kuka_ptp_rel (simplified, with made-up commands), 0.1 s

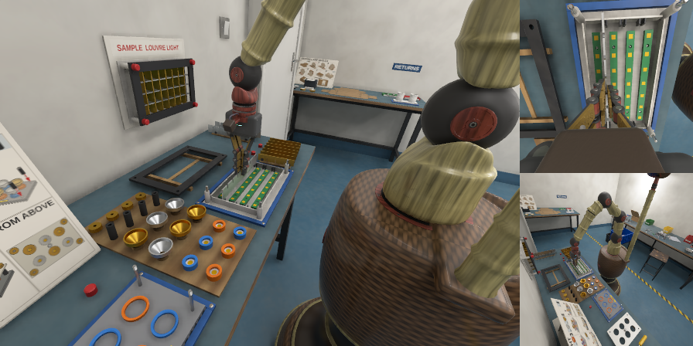R joints -1 5 42 103 -2 30 83, 494 2 57, 1 -1 -100, -99 -16 -1, 2. Torso joints 140. Base. Camera 149 530 412, 41 -76 -50, -86 -50 7

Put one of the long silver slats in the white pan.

PTP_REL {A1 0.14, A2 0.30, A3 0.19, A4 -0.12, A5 0.02, A6 -0.36, A7 -0.15}
GRIP(0.1)
